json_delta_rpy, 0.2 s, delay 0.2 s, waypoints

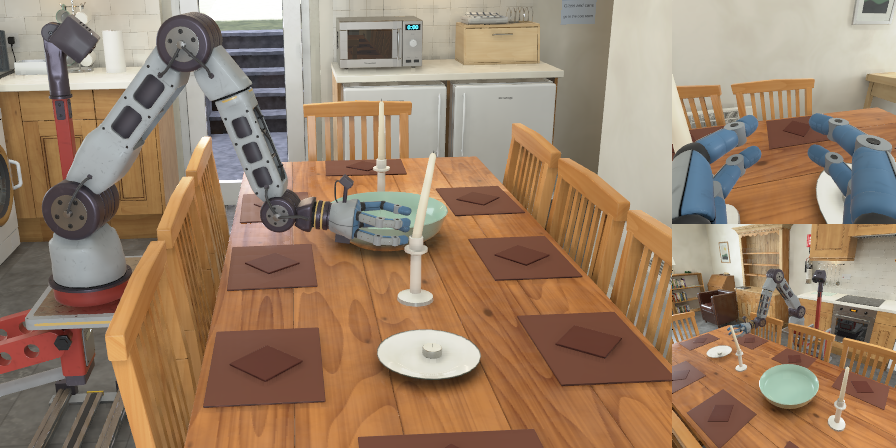R 971 -119 224, 98 -18 -10, -18 -98 -1, 51, tips 18 -34 146, 18 34 147, -18 33 146, -18 -33 147. Base. Camera 759 -1621 741, 5 95 -32, 100 -6 -2

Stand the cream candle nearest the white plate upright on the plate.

{"arm": {"position": {"x": -5.5, "y": 105.0, "z": 35.6}, "rotation": {"roll": 0.8, "pitch": 3.2, "yaw": 9.0}, "grip": 0.39, "thumb": {"thumb_x": 0.0, "thumb_y": 0.6, "thumb_z": 0.0}, "index": {"index_x": 0.0, "index_y": -0.1, "index_z": -0.1}, "middle": {"middle_x": 0.0, "middle_y": -0.9, "middle_z": 0.0}, "ring": {"ring_x": 0.0, "ring_y": 0.9, "ring_z": 0.0}}, "base": {"forward": 0.0, "left": -0.5, "turn_left": 0.0}}
